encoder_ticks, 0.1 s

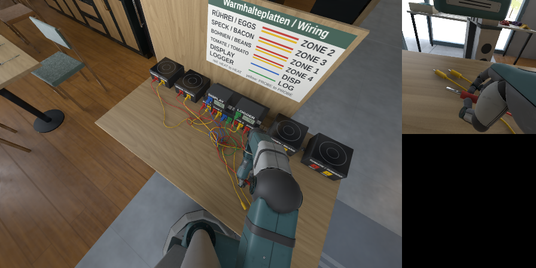R joints -91 66 71 90 -134, 90 431 826, 44 -30 -85, -57 -82 0, 1, tips 17 36 106, 19 59 108, 6 45 62. Torso joints 646. Base. Head 108 62. Camera -80 234 1579, -15 45 -88, 95 31 0
1018,2804,2855,3070,523,1,17,36,106,19,59,108,6,45,62,646,0,0,2048,3280,2753

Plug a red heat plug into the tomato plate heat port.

1017,2805,2853,3075,525,0,19,43,102,20,51,104,6,45,62,646,0,0,2048,3280,2753
